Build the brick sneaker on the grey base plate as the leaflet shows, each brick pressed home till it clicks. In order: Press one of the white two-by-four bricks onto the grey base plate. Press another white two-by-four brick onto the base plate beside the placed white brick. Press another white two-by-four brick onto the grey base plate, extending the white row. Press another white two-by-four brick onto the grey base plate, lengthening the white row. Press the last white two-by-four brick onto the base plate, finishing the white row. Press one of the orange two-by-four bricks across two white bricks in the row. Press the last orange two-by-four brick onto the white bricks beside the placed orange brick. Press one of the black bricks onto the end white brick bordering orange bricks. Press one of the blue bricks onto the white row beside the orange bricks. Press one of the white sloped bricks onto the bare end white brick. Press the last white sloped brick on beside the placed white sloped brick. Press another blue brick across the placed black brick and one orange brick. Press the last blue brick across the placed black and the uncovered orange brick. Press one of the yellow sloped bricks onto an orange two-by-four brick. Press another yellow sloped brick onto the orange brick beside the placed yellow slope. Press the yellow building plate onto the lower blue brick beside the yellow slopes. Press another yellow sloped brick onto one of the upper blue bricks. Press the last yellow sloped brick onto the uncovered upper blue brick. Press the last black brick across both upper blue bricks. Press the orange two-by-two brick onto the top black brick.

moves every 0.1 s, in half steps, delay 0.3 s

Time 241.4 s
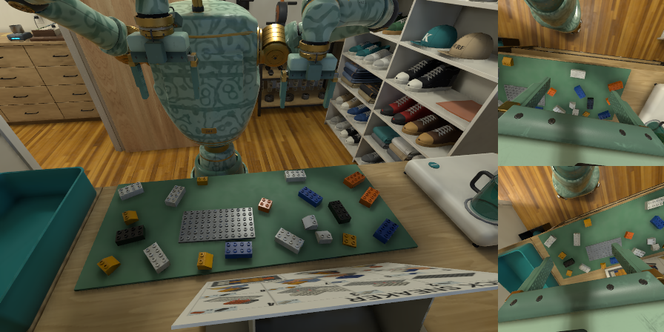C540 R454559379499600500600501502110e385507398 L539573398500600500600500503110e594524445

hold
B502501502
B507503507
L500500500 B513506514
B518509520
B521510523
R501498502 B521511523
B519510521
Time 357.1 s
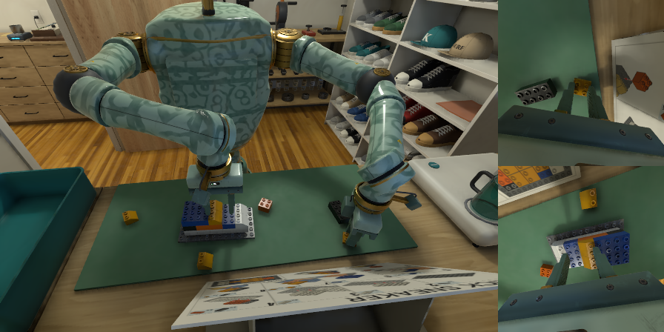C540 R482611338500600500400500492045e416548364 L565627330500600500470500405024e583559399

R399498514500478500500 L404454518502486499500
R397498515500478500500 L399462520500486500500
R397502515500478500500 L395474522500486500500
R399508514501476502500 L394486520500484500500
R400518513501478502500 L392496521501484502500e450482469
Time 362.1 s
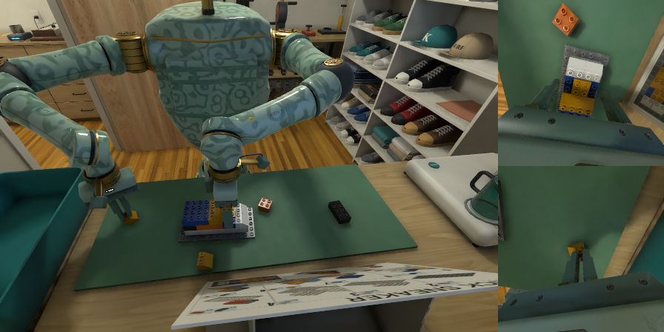C540 R419625345500600500416500446009e360550382 L489617341501600501507501400078e548549380

R572434499500520500500 L600488510500494500500
R578432499500522500500 L611494512500492500500
R582440497500524500500 L612498514500492500500
R587452498500524500500 L611500512500494500500e581496547
R594468499502526499500 L613502511500494500500
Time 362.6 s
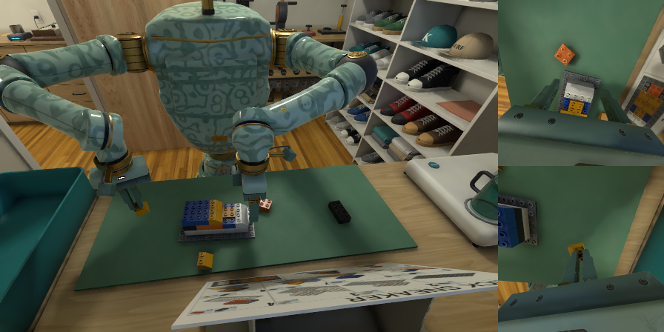C540 R431613345500600500410500457009e366546378 L506614343500600501511501401078e561546384

R598486500502528499500 L613502511500492500500
R597498498500528500500 L611510512500492500500
R591504498500526500500 L609518513500494500500
R570504500499520498500 L607524512499494498500
R542502499497512499500 L604526510499494498500
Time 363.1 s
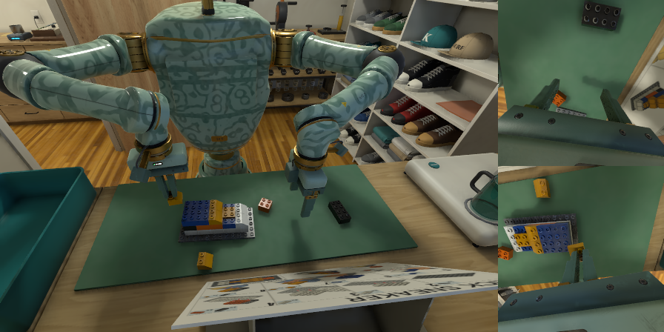C540 R456605345499600501402500480009e386542368 L537614347500600500518500402078e583546398

R517500500497506499500 L582520508500494500500
R504500500 L551512506
L527506503
hold
hold
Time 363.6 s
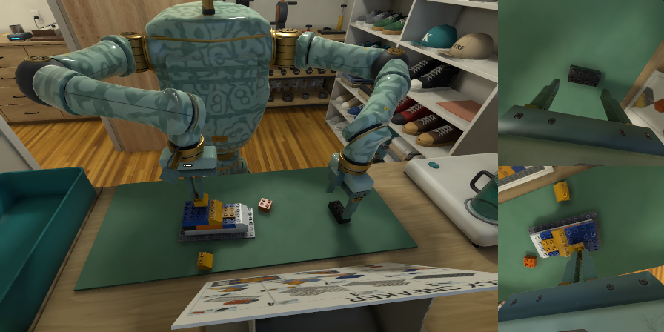C540 R469605345500600500400500493009e400544364 L562620350499600500523500403078e596551412

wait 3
L498498501
hold
hold
L498500501
hold
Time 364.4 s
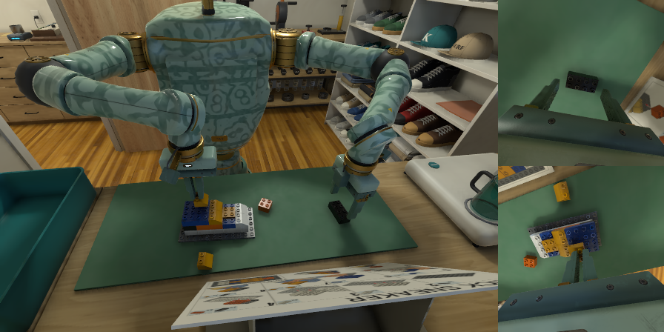C540 R469605344500600500400500493009e400544364 L564621350500600500523500403078e597551414

R501500502
R501506504
R502514506498502501500
R503516503
R503512501
R499506503
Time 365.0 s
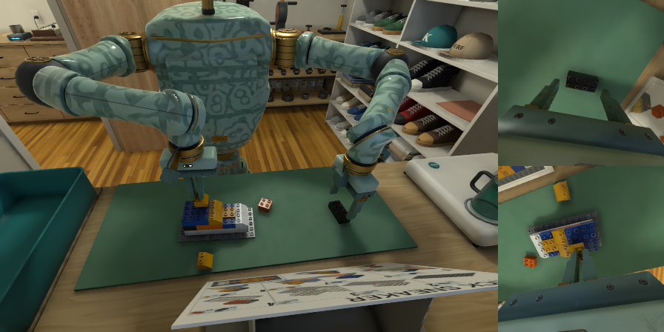C540 R469606345500600500400500493009e400545364 L564621350500600500523500403078e596551413

R495504504
R496504501
R499504498
R499514498
R500524500
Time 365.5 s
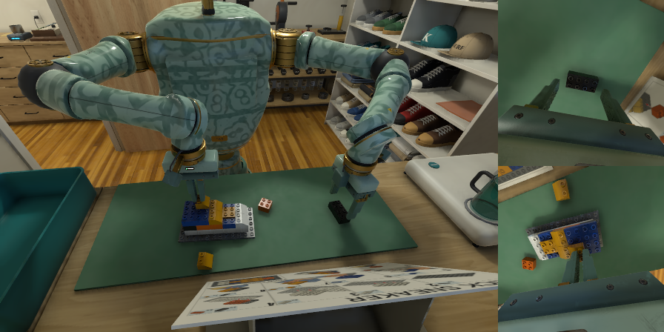C540 R469608345500600499400500494009e400546364 L564621350500600500523500403078e596551414

R500522500
R498518501500500500500
R498510501
R498502501
R500500500
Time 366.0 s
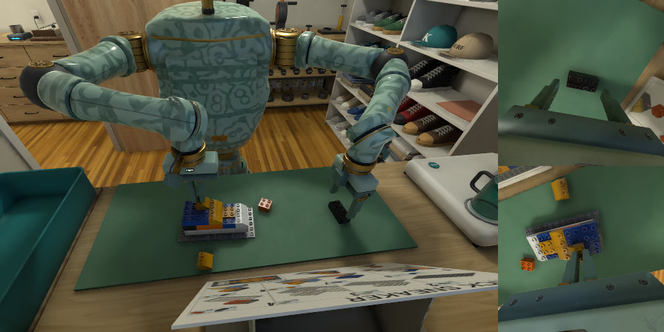C540 R469609345500600499400500494009e400547364 L564621351500600500523500403078e596551413

hold
hold
hold
R501500502500500500536
hold
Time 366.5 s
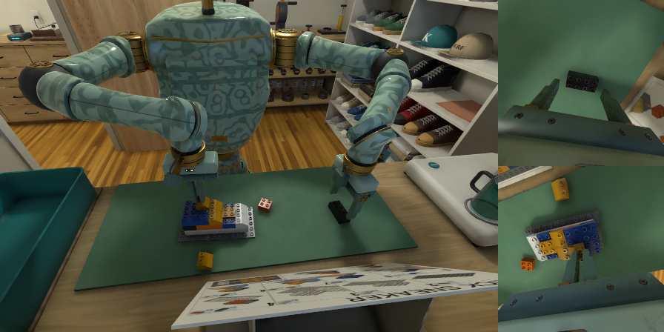C540 R469609345500600499400500493009e400546364 L564621350500600500523500403078e596551413

hold
R498500501
R498498501
R500490500
R502480493
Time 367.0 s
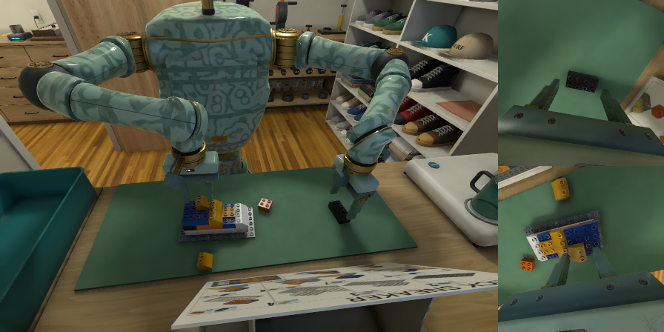C540 R469609345500600499400500493045e400547364 L564621350500600500523500403078e596551414

R504474471500502500500
R506478447502504499500
R510504424502504499500
R512536412500504500500
R512560410500504500500
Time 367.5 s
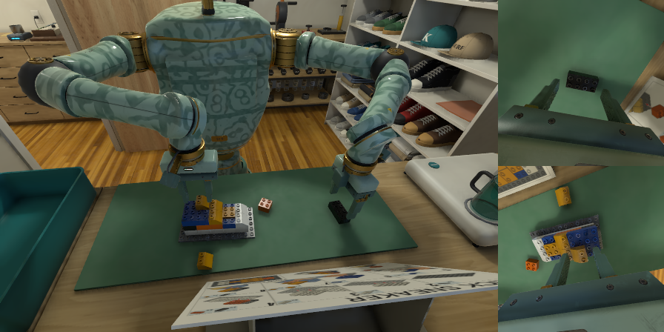C540 R470605341500600499400500494045e401545364 L564621350500600500523500403078e596551414

R511570419500504500500
R506558442498504501500
R502538465
R501518485
R500506496
